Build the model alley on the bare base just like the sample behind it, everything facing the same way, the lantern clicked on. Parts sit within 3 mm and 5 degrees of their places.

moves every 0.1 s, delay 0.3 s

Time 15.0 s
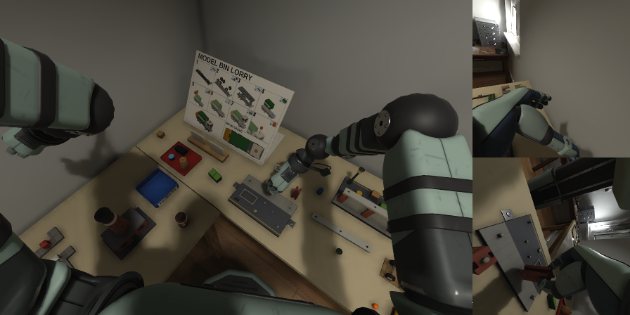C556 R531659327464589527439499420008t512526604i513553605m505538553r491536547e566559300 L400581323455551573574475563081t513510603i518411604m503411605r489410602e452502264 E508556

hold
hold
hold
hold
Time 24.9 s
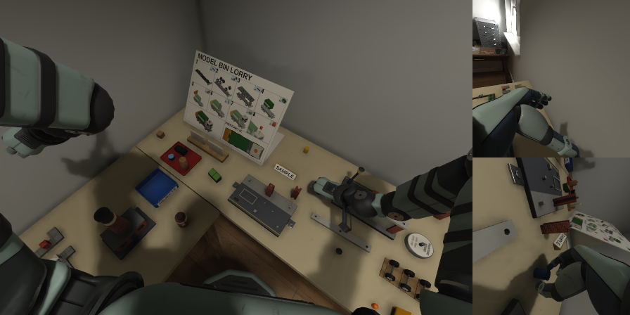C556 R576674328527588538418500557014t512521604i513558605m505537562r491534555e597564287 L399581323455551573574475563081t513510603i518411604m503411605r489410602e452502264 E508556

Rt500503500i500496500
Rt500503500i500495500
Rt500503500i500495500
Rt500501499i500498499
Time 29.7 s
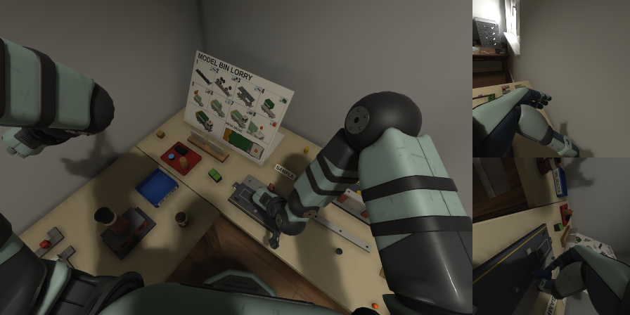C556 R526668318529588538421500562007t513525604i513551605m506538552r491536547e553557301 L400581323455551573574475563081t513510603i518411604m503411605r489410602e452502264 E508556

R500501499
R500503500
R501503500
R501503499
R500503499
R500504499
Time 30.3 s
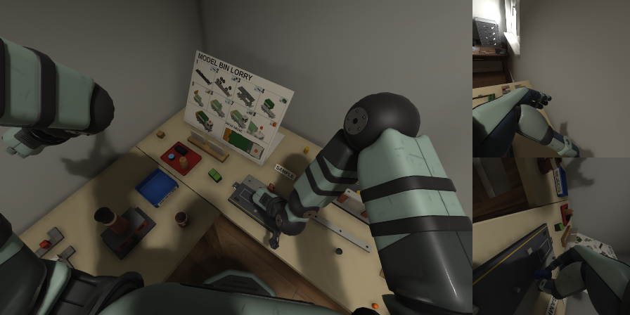C556 R526669318529588538421500562007t513525604i513551605m506538552r491536547e552558301 L400581323455551573574475563081t513510603i518411604m503411605r489410602e452502264 E508556

R500505499
R500505498
R501504499
R501502499
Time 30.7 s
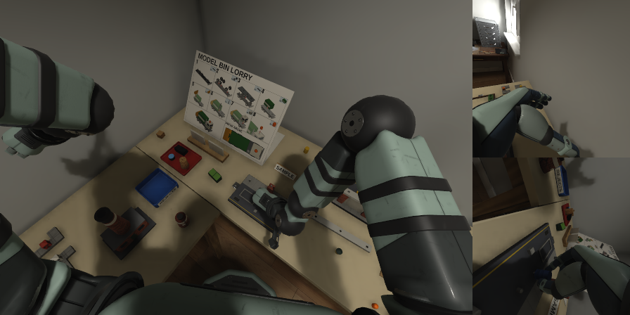C556 R526671318529588538421500562007t513525604i513551605m506538552r491536547e552560302 L400581323455551573574475563081t513510603i518411604m503411605r489410602e452502264 E508556

hold
hold
Rt500504499i500496499
R500499499t501500500i500499500
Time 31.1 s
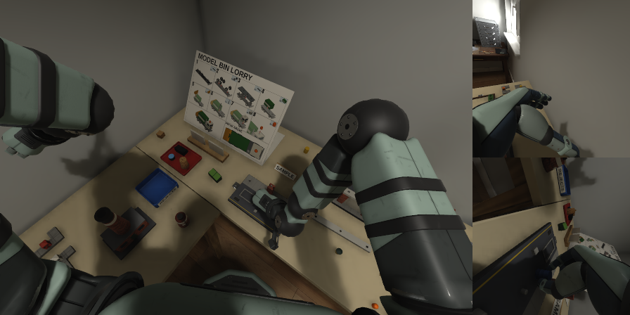C556 R526672318529588538421500562007t513525604i513552605m506538552r491536547e552561302 L400581323455551573574475563081t513510603i518411604m503411605r489410602e452502264 E508556

Rt500499500i500501500
Rt500499500
R501499499t500499500i500501500
Rt500499500i500501500
Rt500497500i500503500
Rt500498500
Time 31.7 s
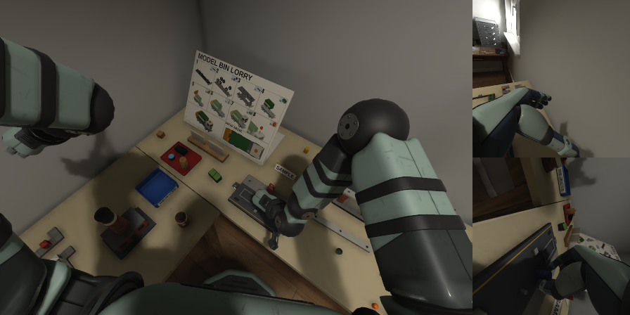C556 R526672318529588538421500562010t513524604i513553605m506538552r491536547e552561302 L400581323455551573574475563081t513510603i518411604m503411605r489410602e452502264 E508556

Ri500504500m500499502r500499502
Rt500499500m500499505r500499504 E498500
Rm500498506r500499504 E481501
Rm500499506r500499505 E453502
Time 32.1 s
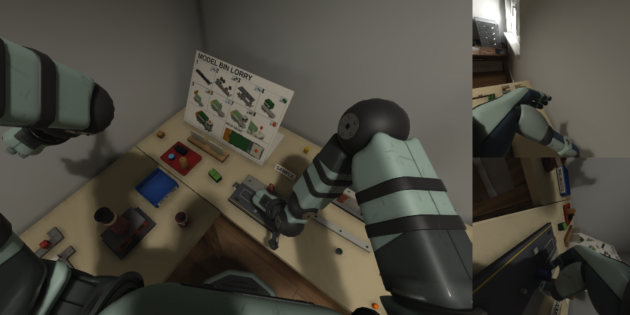C556 R526672318529588538421500562013t513522604i513556605m506538553r491536547e552561302 L400581323455551573574475563081t513510603i518411604m503411605r489410602e452502264 E508556

Rm499500505r500499504 E423504
Rt500499501r500499503 E408505
Rr500500502 E415505
Rm500500501 E442503
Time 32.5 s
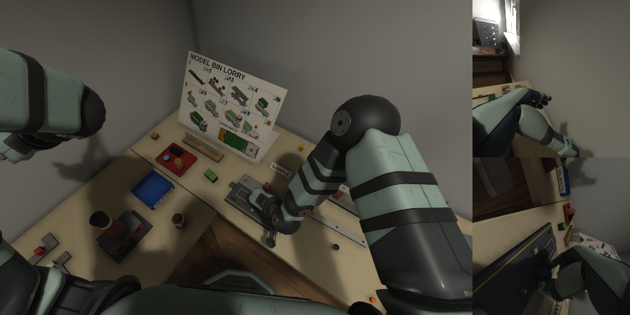C557 R513672321523588541413500550014t513521604i513558605m506536560r491534553e541561308 L387581308445551566564475573081t513510603i518411604m503411605r489410602e448502257 E499557

hold
hold
hold
hold
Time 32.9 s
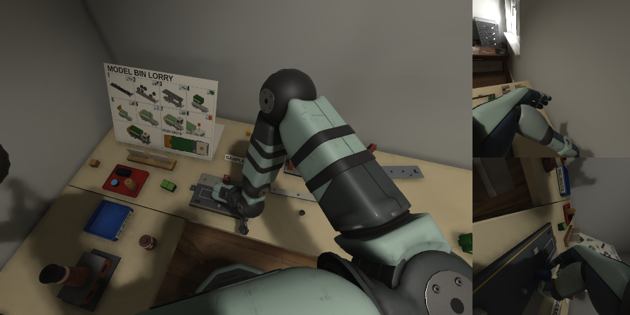C558 R487671321510588546403500522015t512520605i513558605m505536562r491534555e517561317 L370581272428551547540475588081t513510603i518411604m503411605r489410602e443501241 E482557

hold
hold
R501488499t500499500i499501500
R501477499t500495500i499505500
R501470499t500493500i500507500
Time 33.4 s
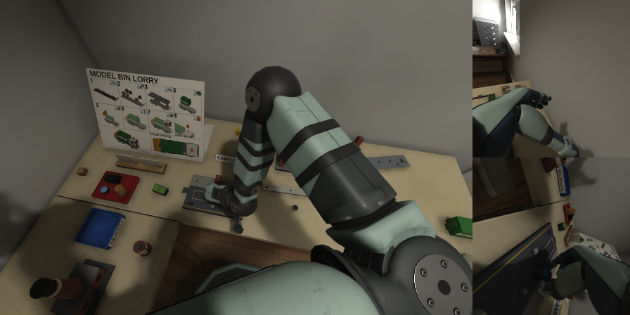C558 R486671321510588546402500521015t512520605i513558605m505536562r491534555e516560317 L370581271428551546539475589081t513510603i518411604m503411605r489410602e443501240 E482557

R502469500500501500500
R511470504500504500500
R523474508500507500500e522475500
R536478514500511500500e528479502
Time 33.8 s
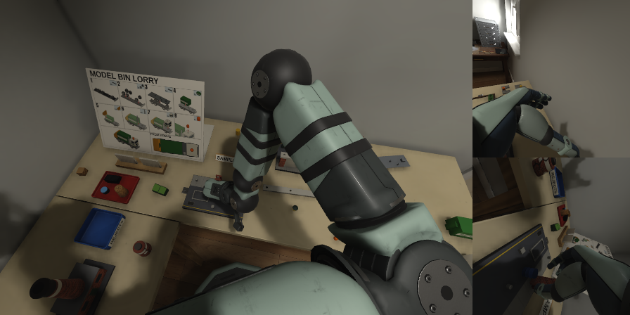C558 R486661321510588547402499521024t512514605i513565605m505536562r491534555e519550316 L370581271428551546539475589081t513510603i518411604m503411605r489410602e443501240 E482557

R546482518500515500500e532482503
R550486520501517500500e534485503
R552488520501517500500e537487502
R551490520500517500500e539488501
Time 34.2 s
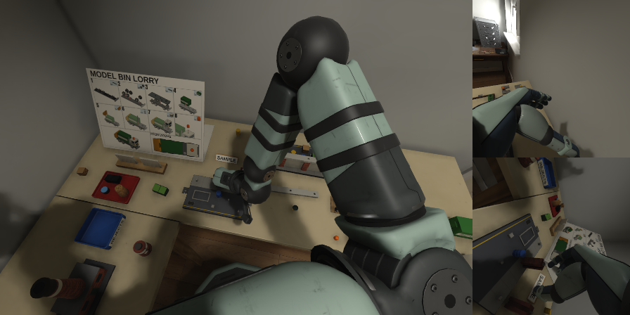C558 R499651326517588544407500536025t512513605i513566605m505536562r491534555e530541316 L370581271428551546539475589081t513510603i518411604m503411605r489410602e443501241 E482557

R552491521500517500500
R552492521500517500500
R553493521500517500500
R552494521500517500500
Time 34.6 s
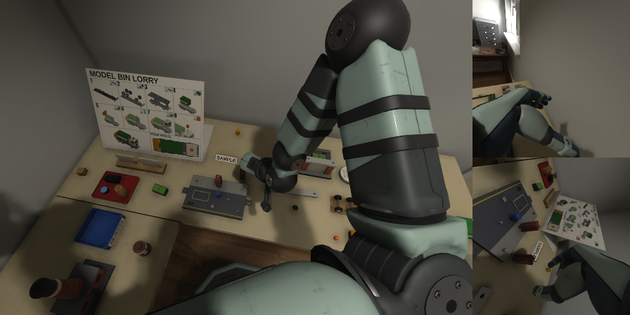C558 R523647336528588539420499560025t512513605i513566605m505536562r491534555e546536317 L370581271428551546539475589081t513510603i518411604m503411605r489410602e443501241 E482557

R553494522500518500500
R552495521500518499500
R552495520500517499500
R552496521500517500500
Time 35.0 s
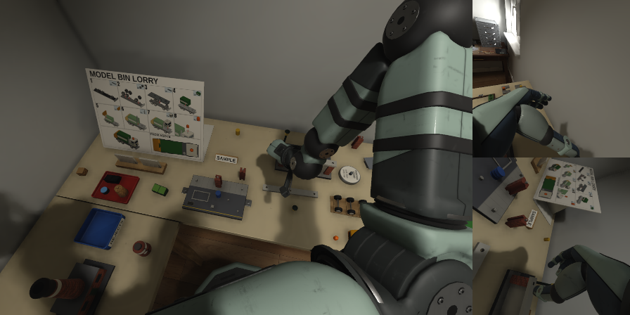C558 R542645343535588531435499576025t512513605i513566605m505536562r491534555e561532314 L370581271428551546539475589081t513510603i518411604m503411605r489410602e442501241 E482557

R552496521500517500500
R553497521500517500500e517501494
R553497521500518500500e516503496
R551498521500518500500e513505498
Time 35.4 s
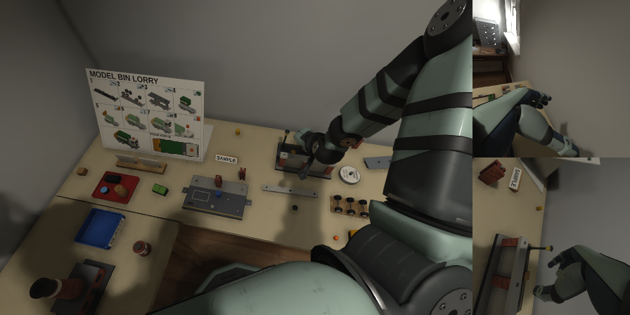C558 R564643352542588521455500589025t512513605i513566605m505536562r491534555e570531310 L370581271428551546539475589081t513510603i518411604m503411605r489410602e442501241 E482557

R551498521501517499500
R552499521500517499500
R552499521500517500500
R552500521500517500500
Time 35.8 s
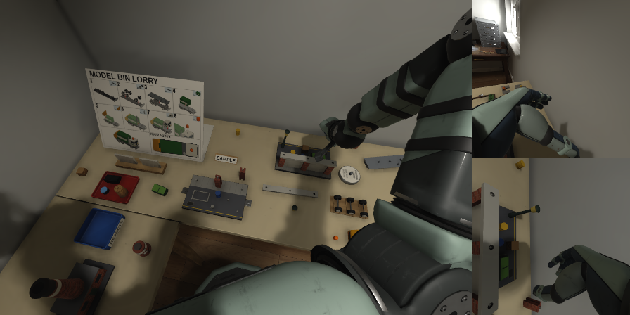C558 R589643362547588509482500598025t512513605i513566605m505536562r491534555e576532309 L370581271428551546539475589081t513510603i518411604m503411605r489410602e442501240 E482557

R551501520500517500500
R549502519501516500500
R544504517501515500500
R532507512500511500500
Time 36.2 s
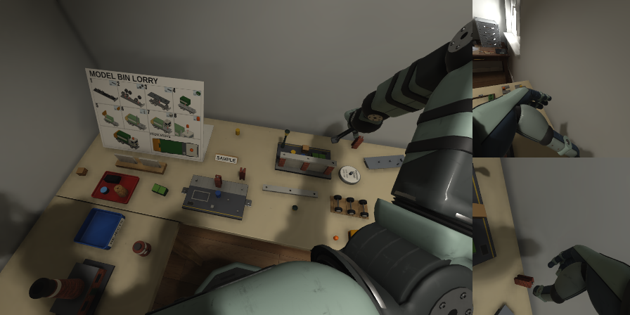C558 R610643370547588496507501600025t512513605i513566605m505536562r491534555e580538311 L370581271428551546539475589081t513510603i518411604m503411605r489410602e442501240 E482557

R518510507500506500500
R507517502e503520507
R501522500e502522507
R500522499e500521507
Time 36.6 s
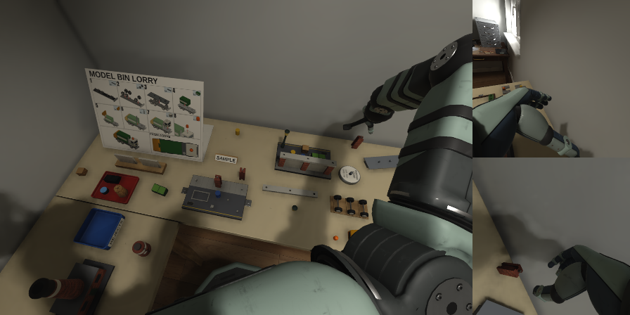C558 R622647374546588490520501598025t512513605i513566605m505536562r491534555e582547313 L369581271428551546539475589081t513510603i518411604m503411605r489410602e442501240 E482557

R500518499e498517506
R499510499e499511504
R498504499
hold
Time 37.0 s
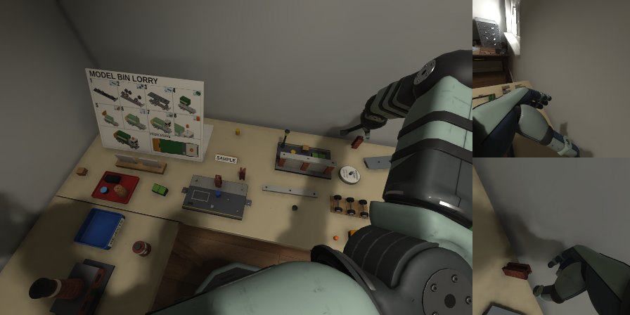C558 R623656375546588490520500598025t512513605i513566605m505536562r491534555e583555316 L369581271428551546539475589081t513510603i518411604m503411605r489410602e442501240 E482557

R499499498
hold
hold
hold
hold
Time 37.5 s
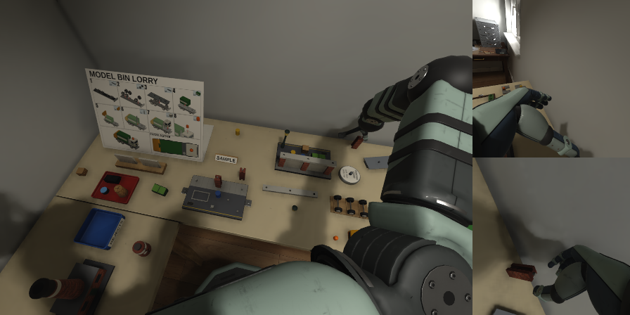C558 R623657375546588491520500598025t512513605i513566605m505536562r491534555e583556316 L370581271428551546539475589081t513510603i518411604m503411605r489410602e442501240 E482557

hold
R498498498
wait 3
R498508498t500505500i500496500
R498518498t500507500i500495500
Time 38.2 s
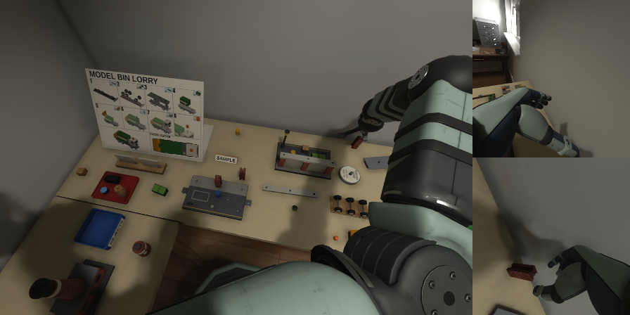C558 R622657375546588490520500598025t512513605i513566605m505536562r491534555e583555316 L369581271428551546539475589081t513510603i518411604m503411605r489410602e442501240 E482557

R498522498i500495500
R499518499501500500500t500506500i500495500
R499511498t500505500i500495500
Rt500505500i500495500
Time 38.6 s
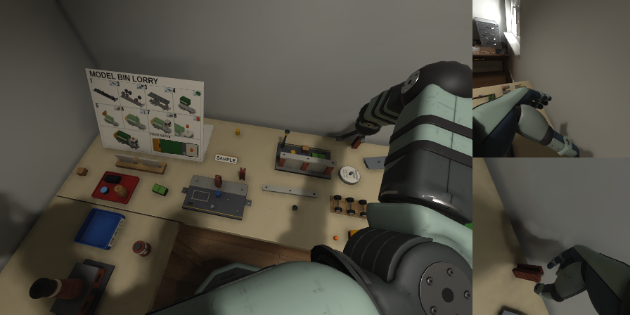C558 R622664375546588490520500598017t512519605i513561605m505536562r491534555e582561318 L370581271428551546539475589081t513510603i518411604m503411605r489410602e442501240 E482557

Rt500505500i500495500
Rt500505500i500495500
Rt500506500i500494500
Rt500504499i500496499
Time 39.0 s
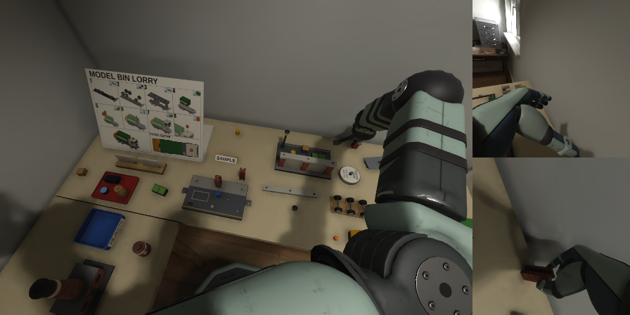C558 R622666374546588491520500598009t513525605i513556606m505536562r491534555e581563318 L369581271428551546539475589081t513510603i518411604m503411605r489410602e442501240 E482557

Rt501508497i501492497m500500499r500500498
Rt501512496i502488496m500500497
Rt501512496r500500497
Rt501513496m500500497
Rm500500497r500500498
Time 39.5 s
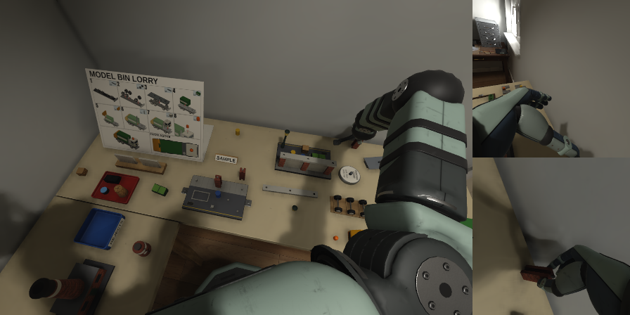C558 R622666374546588491520500598007t512526605i513554605m505536561r491534554e581563318 L370581271428551546539475589081t513510603i518411604m503411605r489410602e442501240 E482557

Rr500500498
hold
Rm500500497r500500498
R500497499
R500487499r500501498
